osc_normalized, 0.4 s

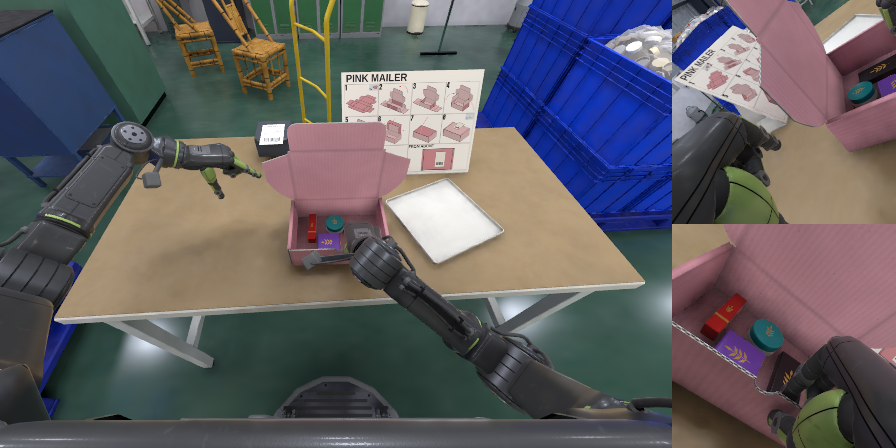R 430 -37 855, 13 2 -99, 99 4 13, 0, tips 16 41 122, 17 52 123, 6 44 64, -10 41 57, -21 40 52. L 585 246 930, 12 -29 -95, -36 88 -31, 65, tips 15 8 124, 15 -101 125, 6 -44 75, -10 -40 66, -22 -39 59. Base. Head 0 52. Camera 98 2 1394, 61 0 -79, 0 -100 0

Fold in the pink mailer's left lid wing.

[-0.002, 0.002, -0.082, 0.002, -0.003, -0.003, 1.00, 0.000, 0.000, 0.000, 0.000, 0.000, 0.000, 0.000, 0.000, 0.000, -0.005, 0.005, -0.009, 0.000, 0.000, 0.000, -0.005, 0.001, 0.003, 0.000, 0.000, 0.000, -0.35, 0.000, 0.000, 0.000, 0.000, 0.000, 0.000, 0.000, 0.000, 0.000, 0.000, 0.000, 0.000, 0.000, 0.000, 0.000, 0.000, 0.000, 0.000, 0.000, 0.000]
